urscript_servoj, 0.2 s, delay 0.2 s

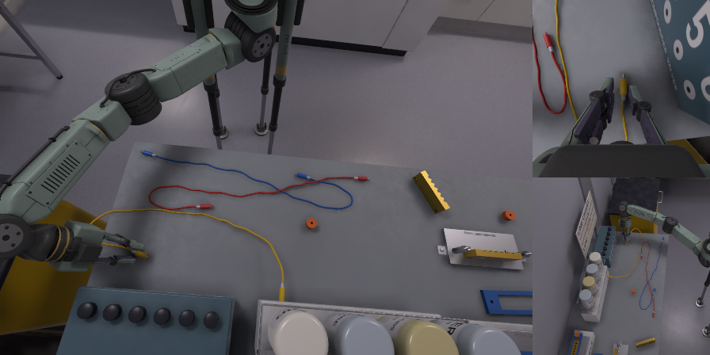R joints 60 89 -69 39 101 -110 -75, 756 -345 42, 3 48 -88, 87 -44 -21, 22. Torso joints 616. Base. Camera 887 -87 697, -39 12 -91, 14 99 7
servoj([1.0451, 1.5538, -1.2033, 0.6875, 1.7703, -1.9201, -1.3073])
rq_move(207)
set_torso([0.616])
set_base([0.000, 0.000, 0.0000])

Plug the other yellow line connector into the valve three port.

servoj([1.0569, 1.5345, -1.2466, 0.7035, 1.7908, -1.8824, -1.3175])
set_torso([0.618])
set_base([0.000, 0.000, -0.0001])
